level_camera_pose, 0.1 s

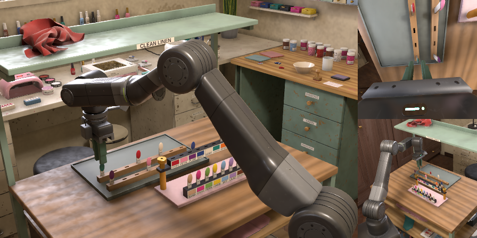R -246 619 1178, 0 100 0, 59 0 -81, 19. Base. Camera 706, -1 39 92, 100 3 0
R438655544500600500559500419019 B500500500

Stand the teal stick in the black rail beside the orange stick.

R438655545
